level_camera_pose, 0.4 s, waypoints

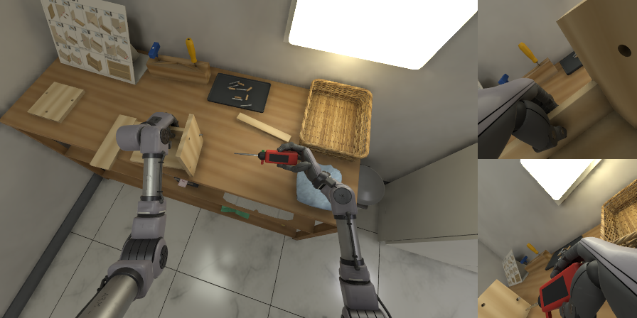R 141 638 299, -97 14 21, 21 -3 98, 30, tips -10 22 119, 22 61 123, 5 74 126, -14 78 122, -32 64 109. L -250 689 422, 5 99 15, -20 15 -97, 8, tips 15 -37 124, 22 -60 125, 5 -60 126, -12 -60 122, -31 -61 110. Base. Head 0 66. Camera 1528, 0 91 41, 100 0 0
R535659325403514521521497598030t500500500i500500500m500500500r500500500l500500500 L438672355505599515480515403008t500500500i500500500m500500500r500500500l500500500 B500500500 E500500

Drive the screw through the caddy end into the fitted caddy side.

R535659325403514521521497598016t521544485i498478488m500482494r502493499l500501500 L437674354507597522481523404000t508458474i498527487m500515492r501507497l499505499
